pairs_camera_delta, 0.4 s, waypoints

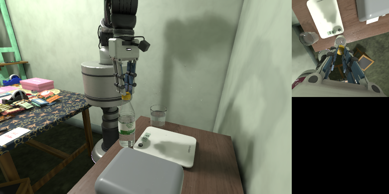R -72 -34 502, -3 93 37, -79 21 -58, 22. Camera 392, 3 -93 -37

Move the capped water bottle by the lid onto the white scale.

position x=+0 y=-11 z=-5 rotation rx=+0.1 ry=+0.1 rz=+0.1 grip=+2
